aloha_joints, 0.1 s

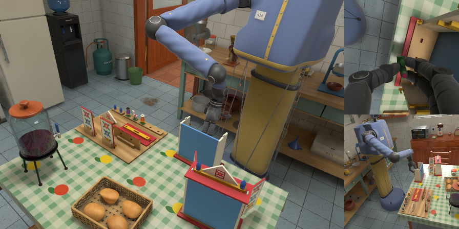R joints 74 18 -108 113 -71 -34 159, 565 55 114, 18 7 -98, 90 39 19, 6, tips 0 -14 176, 15 13 178, -15 16 177. Torso joints 900. Base. Camera 1373 649 880, -56 -62 -55, -76 65 6
[1.289, 0.309, -1.887, 1.967, -1.237, -0.585, 2.782, 0.04, 0.000, -0.014, 0.176, 0.015, 0.013, 0.178, -0.015, 0.016, 0.177, 0.900, 0.000, 0.000, 0.000]

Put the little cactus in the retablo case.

[1.269, 0.288, -1.872, 1.858, -1.213, -0.575, 2.815, 0.00, 0.000, -0.004, 0.172, 0.015, 0.006, 0.175, -0.015, 0.008, 0.175, 0.899, 0.000, 0.000, 0.000]
